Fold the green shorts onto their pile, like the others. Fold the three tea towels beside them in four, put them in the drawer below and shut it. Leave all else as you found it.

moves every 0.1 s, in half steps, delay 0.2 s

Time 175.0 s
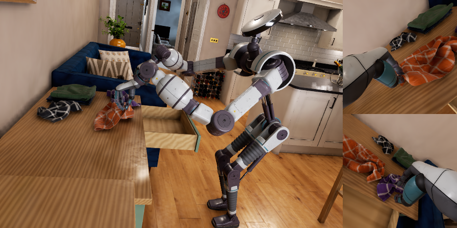C521 R465612682499600500401499484032t522532653i530584654m506584654e549593780 L452618571499600499600500492000t521454653i530437655m504441653e578613543

L500500496501502498500
hold
hold
hold
hold
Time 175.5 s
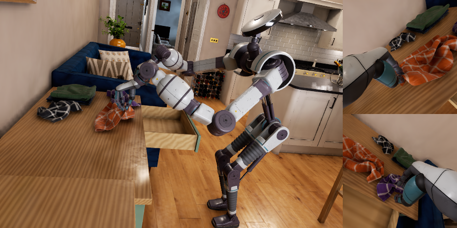C521 R465612682499600500401499484032t522532653i530584654m506584654e549593780 L453618570500600500600500490000t521454653i530437655m504441653e578612542

R497502492500498500500t500497500i500504500m500504500
R494504481t500493500i500507500m500507500
R487508469500496500500t500493500i500507500m500507500
R482510460500496500500i500505500
R482514451500494500500m500502500
R480518447502494501500
R480522447500494500500
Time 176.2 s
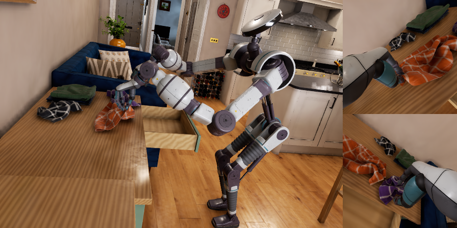C521 R462614675500600500402500481047t521525653i530592654m506592655e545595772 L453618570500600500600500490000t521454653i530437655m504441653e578612542

R480524447500494500500
R480528450500492500500
R481530453499492502500e485506463
R480530454499494502500
R481530457499494502500
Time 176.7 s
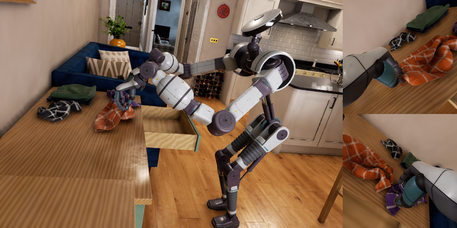C521 R457621661501600500403501475048t521524653i530592654m506592655e540597761 L453618570500600500600500490000t521454653i530437655m504441653e578612542

R480534454500494500500
R480538456500494500500
R480542456499494502500
R481546461499496502500
R488550474499496502500
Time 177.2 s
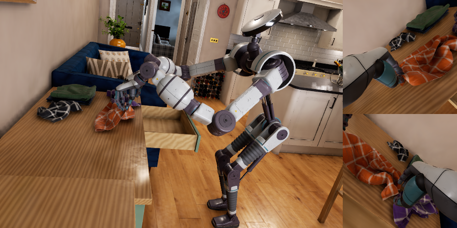C521 R452630649501600500405501469048t521524653i530592654m506592655e538601751 L453618570500600500600500490000t521454653i530437655m504441653e578612542

R494550486
R497550496e507516499
R498544499
R500538500
R501526498
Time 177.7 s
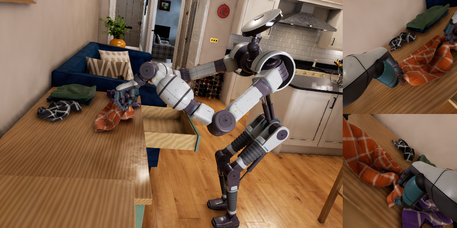C521 R449642644500600500406500467048t521524653i530592654m506592655e539605747 L453618570500600500600500490000t521454653i530437655m504441653e578612542

R502514501
hold
hold
hold
hold
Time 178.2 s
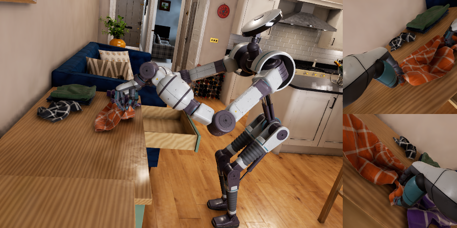C521 R450647644500600500406500467048t521524653i530592654m506592655e540607747 L453618570500600500600500490000t521454653i530437655m504441653e578612542

R498506499
R498512499
R500518500
R500518500500498500500
R500516500
R500514500
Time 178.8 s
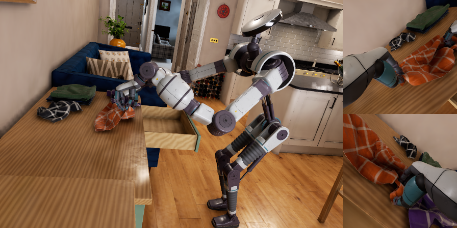C521 R449650644500600500406500467048t521524653i530592654m506592654e540608747 L453618570500600500600500490000t521454653i530437655m504441653e578612542

hold
R500512500t500499501
hold
hold
R502512501
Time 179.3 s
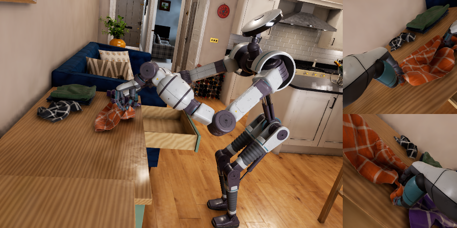C521 R449650644500600500406500466048t521524653i530592654m506592654e540608747 L453618570500600500600500490000t521454653i530437655m504441653e578612542

hold
hold
Ri501500501m500501500
Rt500498500
R500510500500500500500
hold
hold
hold
R502512501
Ri499501499m500499500
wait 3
Rt500498500
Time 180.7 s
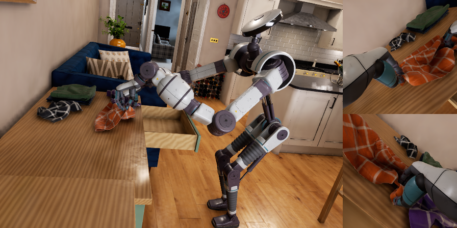C521 R449650644500600500406500466048t521524653i530592654m506592654e540608747 L453618570500600500600500490000t521454653i530437655m504441653e578612542

R500510500501500498500t500498501i500500501
hold
hold
R502512501t499498500
Ri501501500m500501501
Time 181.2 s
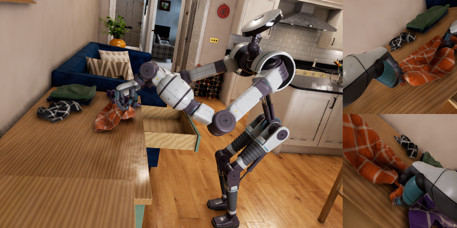C521 R449650644501600500406501466048t521524654i529592655m506592654e540608746 L453618570500600500600500490000t521454653i530437655m504441653e578612542

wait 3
Rt499499500i500499500m500500501
Rt500504500i500496500m500496500
R504512502t500505500i500495500m500495500
Ri500495500m500495500
R504510502t500506500i500494500m500495500
R504512502t500506500i500494500m500495500
R504512500t500506500i500494500m500495500
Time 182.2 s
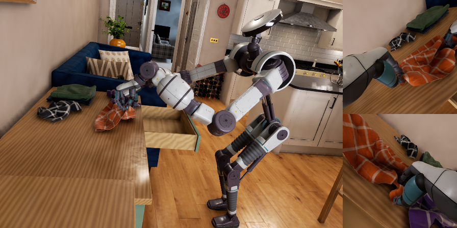C521 R450650644501600500406501466041t522526654i530587655m506587655e540608747 L453617570500600500600500490000t521454653i530437655m504441653e578612542

R504512502t500506500i500494500m500495500
R504510502t500507500i500494500m500495500
R504512502t500507499i500494500m500495500
Rt500508499i500494500m500495500
R504512502t500508499i500494500m500495500
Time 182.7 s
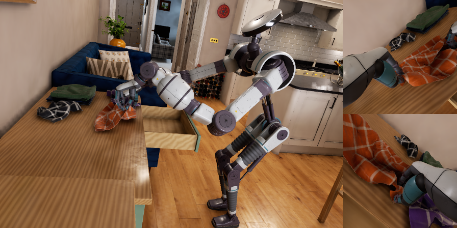C521 R451650644501600500406501466028t521531654i530579655m506579655e540608747 L453618570500600500600500490000t521454653i530437655m504441653e578612542

Rt500506500i500493500m500495500
R505512503t500505500i500493500m500495500
R505512503t500505500i500499499m500494500
R505512503t500506500m500494500
R505512503t500506499m500494499
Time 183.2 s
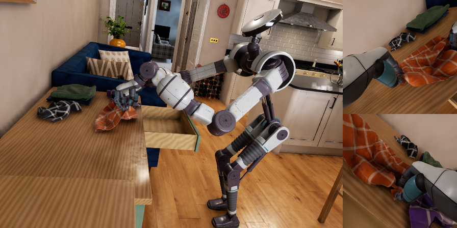C521 R451650645500600500406500466011t521540654i530571656m506572655e541608748 L453618570500600500600500490000t521454653i530437655m504441653e578612542

Rt500506500m500494500
R504512502t500507499m500494499
Rm500499499
Rt501510497i500495499m500496498
Rt502523492i499487496m501491496
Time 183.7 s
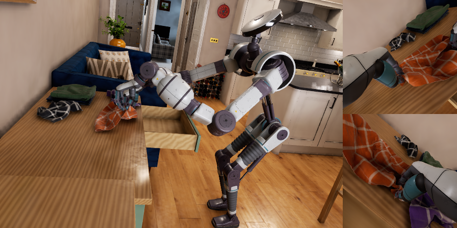C521 R452650645501600500406501466005t521544654i530573654m506566655e541608748 L453618570500600500600500490000t521454653i530437655m504441653e578612542

R501512503t504535484i499479491m501486493
Rt504537483i499479490m501485493
hold
hold
hold
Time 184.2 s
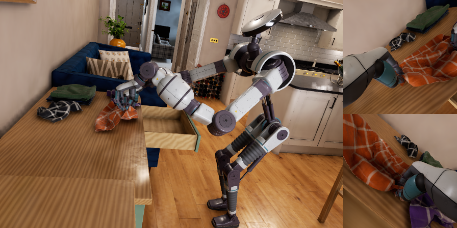C521 R452650645501600500406501466000t523549652i530568653m504566655e541609748 L453618570500600500600500490000t521454653i530437655m504441653e578612542

Ri499480491
R500500500
R499494502
R501490503
R501486503t504534484
R502478501
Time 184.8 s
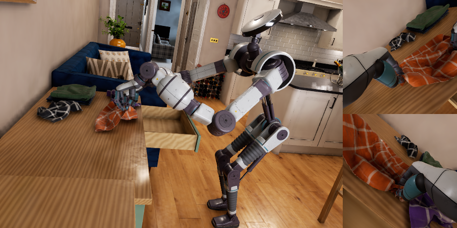C521 R452649645501600500406501466000t522550652i529569653m504564655e541608748 L453618570500600500600500490000t521454653i530437655m504441653e578612542

R500476500
R500476500i500479491m503487493
R500476500
R500476500
R500476500
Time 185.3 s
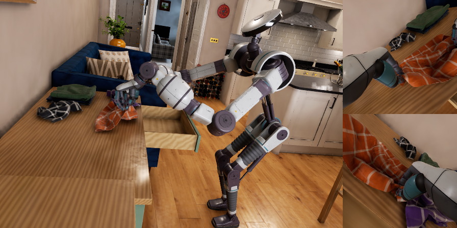C521 R452642645501600500406501466000t521550652i526569653m505565655e540606749 L453618570500600500600500490000t521454653i530437655m504441653e578612542

R500480500
hold
hold
hold
hold
